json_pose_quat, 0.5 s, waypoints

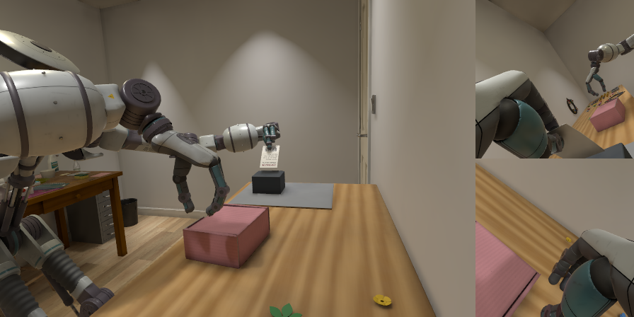R 749 -167 156, 0 0 -100, 100 6 0, 34, tips 22 31 154, 30 85 154, 6 85 154. L 745 559 182, 20 -74 -65, -16 63 -76, 0, tips 22 -49 152, 25 -65 154, 8 -55 79. Base. Camera 1033 -727 351, -32 93 -16, 95 32 -6
{"right": {"position": [0.749, -0.167, 0.156], "rotation": [0.002, 0.687, 0.727, 0.001], "gripper": 0.034, "thumb": [0.022, 0.031, 0.154], "index": [0.030, 0.085, 0.154], "middle": [0.006, 0.085, 0.154]}, "left": {"position": [0.745, 0.559, 0.182], "rotation": [0.057, -0.115, 0.900, -0.417], "gripper": 0.000, "thumb": [0.022, -0.049, 0.152], "index": [0.025, -0.065, 0.154], "middle": [0.008, -0.055, 0.079]}, "base": [0.000, 0.000, 0.000]}

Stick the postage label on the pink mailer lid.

{"right": {"position": [0.749, -0.166, 0.156], "thumb": [0.022, 0.030, 0.154]}, "left": {"position": [0.748, 0.516, 0.216], "rotation": [0.057, -0.111, 0.903, -0.410], "thumb": [0.023, -0.056, 0.150], "index": [0.026, -0.057, 0.151]}}
